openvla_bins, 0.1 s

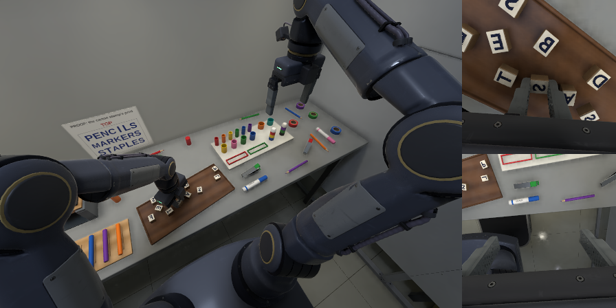R 156 -138 474, 0 65 76, 89 -35 30, 110. L -202 182 659, 0 65 76, 42 -69 59, 23. Base. Camera 648, 0 -65 -76

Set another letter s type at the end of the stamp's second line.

128 128 128 128 128 128 255 127 124 123 128 128 128 0 128 128 128
